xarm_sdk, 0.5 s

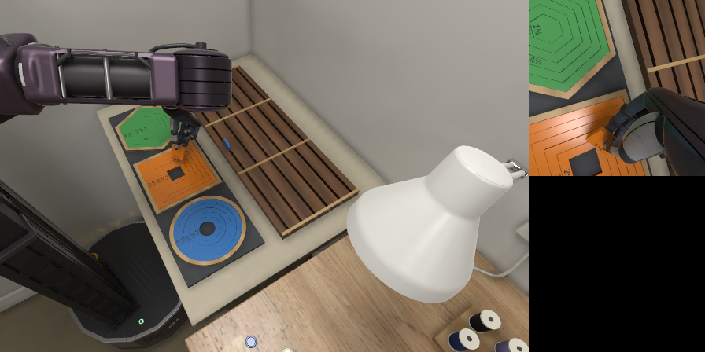R 325 -157 926, -55 -20 -81, 78 23 -58, 2, tips 13 32 104, 20 47 105, 6 47 105, -9 35 47, -18 35 43. Base. Camera 78 -711 1567, 42 40 -82, 68 -73 -1
arm.set_servo_cartesian([325.1, -156.8, 925.8, -144.4, 1.9, 107.7])
arm.set_gripper_position(21)
arm.move_thumb(12.6, 32.1, 104.1)
arm.move_index(20.0, 46.7, 105.1)
arm.move_middle(5.6, 46.7, 104.9)
arm.move_ring(-8.8, 35.0, 47.0)
arm.move_little(-18.4, 35.1, 42.6)
base.move(0.0, 0.0, 0.0)

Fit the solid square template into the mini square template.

arm.set_servo_cartesian([297.4, -180.0, 916.3, -138.0, -0.1, 113.0])
arm.set_gripper_position(0)
arm.move_thumb(13.6, 43.3, 100.2)
arm.move_index(18.8, 41.5, 103.1)
arm.move_middle(5.0, 40.8, 102.1)
arm.move_ring(-9.0, 35.2, 46.8)
arm.move_little(-18.0, 35.1, 42.5)
